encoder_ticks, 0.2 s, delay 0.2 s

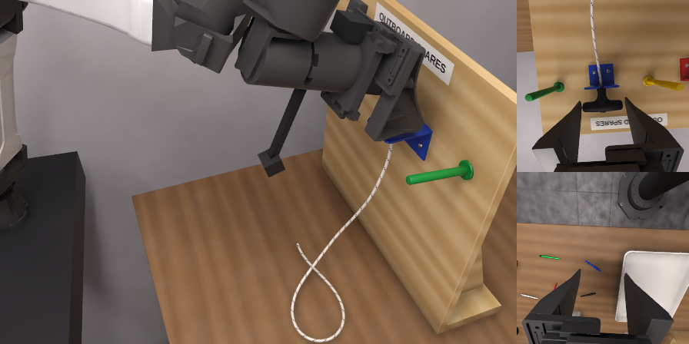R joints 0 27 93 59 91 -3, 399 -301 81, 1 -1 -100, -7 100 -1, 75. L joints 28 18 82 12 124 15, 578 118 299, 94 13 -32, -14 99 -2, 75. Camera 325 -321 644, 16 72 -68, 97 -22 -1
2053,2351,3110,2724,3079,2010,75,2371,2256,2986,2186,3460,2213,75

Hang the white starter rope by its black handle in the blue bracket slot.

2053,2351,3110,2724,3079,2010,75,2413,2170,3083,2186,3499,2230,75
